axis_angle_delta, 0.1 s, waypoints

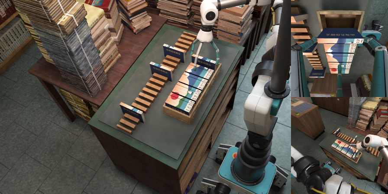R 433 -253 167, 1 31 -95, -87 47 15, 150, tips 0 -85 199, 76 46 199, -60 35 202. Base. Camera -18 717 1397, 40 -42 -81, -84 -52 -15

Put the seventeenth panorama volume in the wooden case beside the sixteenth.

position: 0.0 0.2 -2.9; rotation: -0.97 0.11 -0.21 1.3; gripper: 13.5; thumb: 0.0 0.9 0.2; index: -1.0 -1.3 0.3; middle: 0.0 0.0 0.0
base: 0.0 -0.1 0.0
